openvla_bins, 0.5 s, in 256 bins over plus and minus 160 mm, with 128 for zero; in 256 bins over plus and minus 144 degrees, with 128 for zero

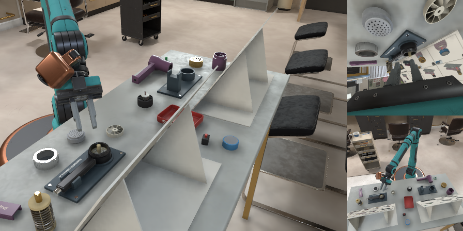R -218 23 792, 28 92 -26, 92 -18 34, 25. Camera 537, 4 -84 -54

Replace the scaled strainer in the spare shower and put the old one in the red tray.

142 155 126 128 127 127 59
